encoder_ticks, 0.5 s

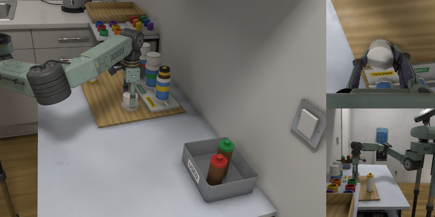R joints 66 102 -81 108 -76 94 -133, 686 -85 52, 1 0 -100, 6 100 0, 56. Torso joints 611. Base. Camera 424 -1065 652, 32 78 -53, 94 -33 8
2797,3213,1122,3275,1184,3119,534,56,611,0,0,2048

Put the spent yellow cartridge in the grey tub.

2796,3210,1120,3272,1186,3119,532,76,611,0,0,2048
